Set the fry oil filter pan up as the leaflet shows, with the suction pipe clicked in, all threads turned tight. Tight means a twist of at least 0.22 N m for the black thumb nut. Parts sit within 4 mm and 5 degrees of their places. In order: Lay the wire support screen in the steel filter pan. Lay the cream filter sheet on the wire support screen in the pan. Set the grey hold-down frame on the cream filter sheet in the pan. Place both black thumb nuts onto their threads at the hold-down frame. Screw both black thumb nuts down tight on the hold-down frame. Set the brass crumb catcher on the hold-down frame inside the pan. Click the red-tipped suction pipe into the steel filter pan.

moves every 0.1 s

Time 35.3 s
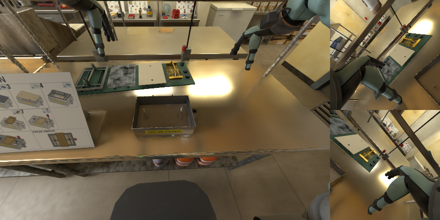C552 R566546342500600500493500600081t513490603i518589604m503590605e621539283 L462533335500600500507500400081t513510603i518411604m503410605e399513280

R499498499 L499499499
Lt506497501i500497499m500499500
L500498498t531478501i501492497m500492499
R500499498 L500498498t549452489i503479488m500478494
Lt543430472i504473481m500472489
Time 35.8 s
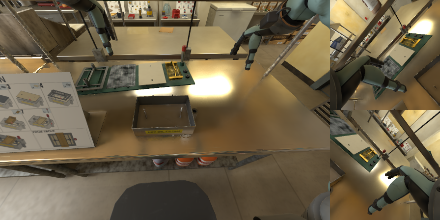C552 R566546342500600500493500600081t513490603i518589604m503590605e621539283 L462533335500600500507500400078t542492604i519403601m503401604e400512280

Lt510424460i504477481m500475486
Lt489445468i502486486m500482486
Li501497497m500492493
Lt490490494i501498498m500499499
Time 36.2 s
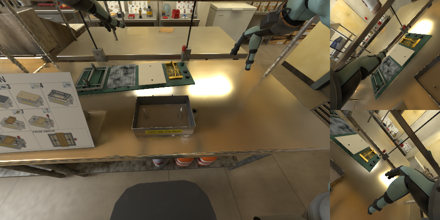C552 R566546342500600500493500600081t513490603i518589604m503590605e621539283 L462533335500600500507500400030t557421567i522382584m503376590e400512280

Lt494500504i501507506m500521514
Lt492508511i502516513m501569511
Lt485514514i501522515m501588477
Lt481514510i501516510m501567454
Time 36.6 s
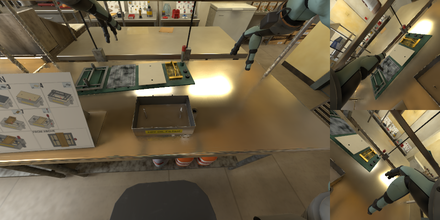C552 R566546342500600500493500600081t513490603i518589604m503590605e621539283 L462533335500600500507500400000t543423575i524396596m504440600e400512280

Lt485511505i501509505
Lt492507503i500506503
Lt497503500m500500494
Lt499502500m500499495
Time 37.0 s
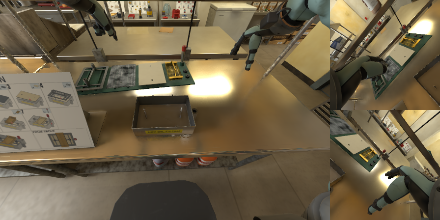C552 R566546342500600500493500600081t513490603i518589604m503590605e621539283 L462533335500600500507500400000t528433580i524406602m505467558e400512280

Rm500499500
Ri498500500m500484499
Ri496500500m500463488
Ri496500500m501453468
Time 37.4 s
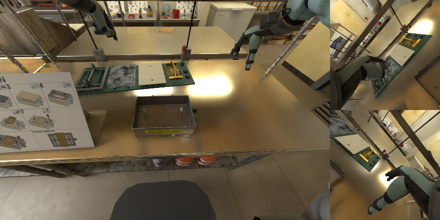C552 R566546342500600500493500600078t513490603i516589604m503572603e621539283 L462533335500600500507500400000t528434579i524407602m505466554e400512280

Ri497500500m502464463
Rm501483472
hold
Rm500498494
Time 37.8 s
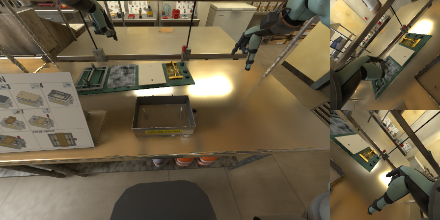C552 R566546342500600500493500600061t513489603i513589604m505537566e621539283 L462533335500600500507500400000t528434579i524407602m505466554e400512280

Rm500500496
R499502500e501496498 L499503499
R499510500e504494493 L499511500e499503498
R499519500e505499493 L499519501e499505497
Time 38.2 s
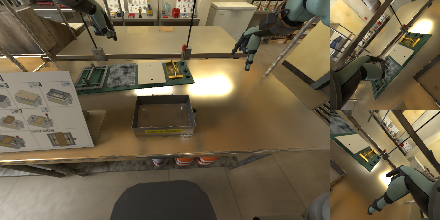C552 R565547342500600500493500600061t513489603i513589604m505537563e622535280 L462534334500600499507499400000t528434579i524407602m505466554e399511279

R500523500500500500500e504505495 L499522501499500500500e498510499
R500518500e503508497 L500519500e499512500
R500514498e502511499 L500515498e499513500
R500509497e501514501 L499509496501500500500e499513500
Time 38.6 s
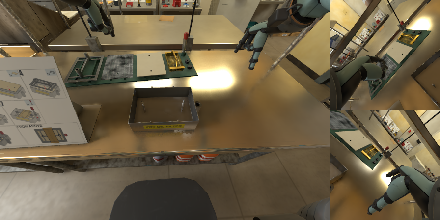C555 R566547337500600499493501600061t513489603i513589604m505537563e624528272 L463534329500600499507499400000t528434579i524407602m505466554e399506273

R500500496e500506501 L499500495e500505498
L500496496501500500500
L500497497
hold
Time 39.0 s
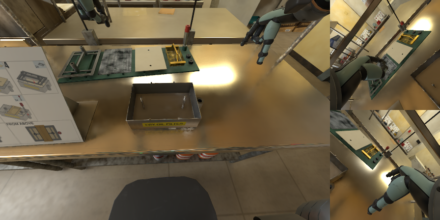C556 R566543333500600500493500600061t513489603i513589604m505537563e625525269 L463530326500600500507500400000t528434579i524407602m505466554e399503270

hold
hold
R496499504500500501500
R487499513501499505500
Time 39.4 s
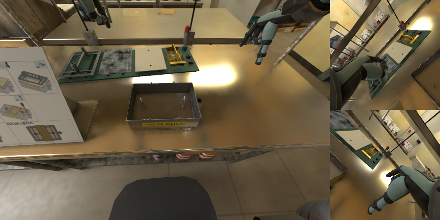C556 R566543335499600499493500600061t513489603i513589604m505537563e624526271 L463530327500600500507500400000t528434579i524407602m505466554e399503270

R475501526501497509500
R463504539500496512500
R452509548500497514500e467517545
R441515552500497515500e458519547
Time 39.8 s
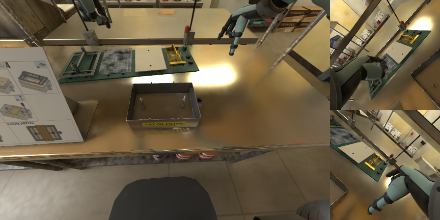C556 R553545348485599498489500599061t513489603i513589604m505537562e614532287 L463530327500600500507500400000t528434579i524407602m505466554e399503271

R434521550499497515500
R430527545499497513500
R431530537500498511500
R438530527500499509500
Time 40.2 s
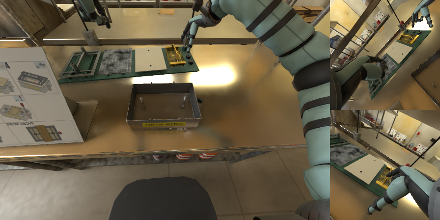C556 R520557371464593493484501599061t513489603i513589604m505537562e591542304 L463530326500600500507500400000t528434579i524407602m505466554e399503270

R449526517501499506500
R464519509501499504500
R481511503
R494504500
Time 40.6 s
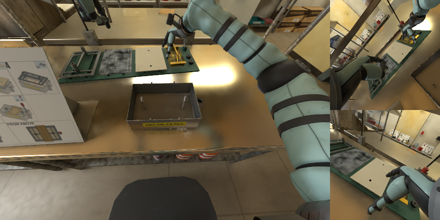C556 R503566377459591491482501598061t513489603i513589604m505537562e578547308 L463530326500600500507500400000t528434579i524407602m505466554e399503270

hold
R500498499
hold
hold
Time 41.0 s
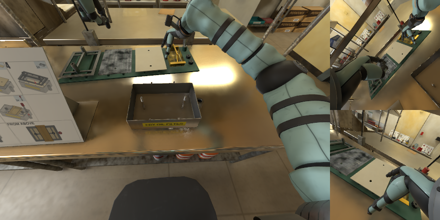C556 R502566377459591492482500598061t513489603i513589604m505537562e578547308 L463530326500600500507500400000t528434579i524407602m505466554e399503270

L503503501498499498500
L510512506495496495500e508498506
R501499499 L517521512492492491500e514493507
L520528518490489488500e519491509
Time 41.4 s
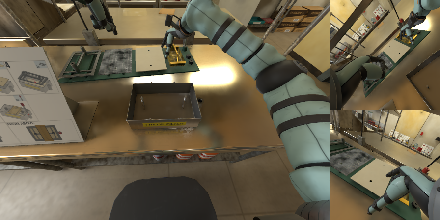C556 R503566377459591492482500598061t513489603i513589604m505537562e578547308 L467536329508599492513491401000t528434579i524407602m505466554e403501272

L518532525491484486500e523489509
L511531532494480486500e525487508
L502527537498478486500e526487507
L493519538503478487500e525487504
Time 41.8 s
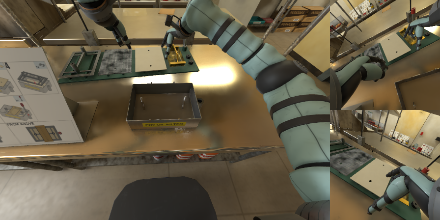C556 R503566377459591492482500598061t513489603i513589604m505537562e578548308 L473550343531594487536476410000t528434579i524407602m505466554e413496275

L486511537507479490500e523489502
L484502532508483493500e519491501
L486497523507489495500e514494501
L492496512505494498500
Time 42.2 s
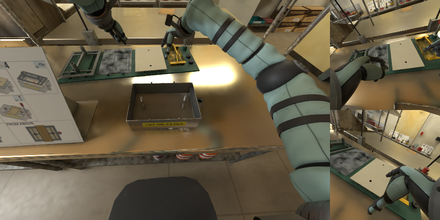C556 R503566377459591492482500598061t513489603i513589604m505537562e578547308 L467553358544590505555477420000t528434579i524407602m505466554e421491274

L497497503
hold
hold
hold
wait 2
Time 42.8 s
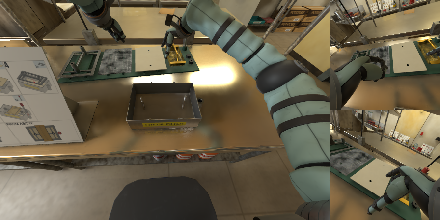C556 R503566377459591492482500598061t513489603i513589604m505537562e578547308 L466552359544590507557479420000t528434579i524407602m505466554e422490274

L500497498
hold
L500498498
hold
hold
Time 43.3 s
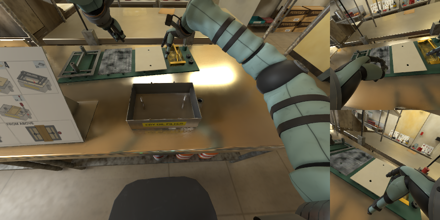C556 R503566377459591492482500598061t513489603i513589604m505537562e578547308 L466552359544590507557479420000t528434579i524407602m505466554e421490274

B500502500
B501510498
B503521494
B505533491
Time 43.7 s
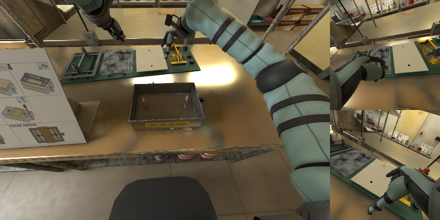C556 R502566377458590492482500598061t513489603i513589604m505537562e577547309 L466552359543590508557480420000t528434579i524407602m505466554e421490274

B507544490
B508552488
B509558486
B510561485
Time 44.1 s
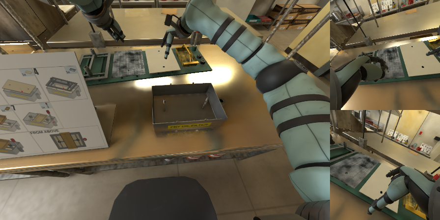C556 R502566377459591492482500598061t513489603i513589604m505537562e580547308 L466552359544590507557479420000t528434579i524407602m505466554e424490274

B510561485
B509558486
B508553488
B507545490
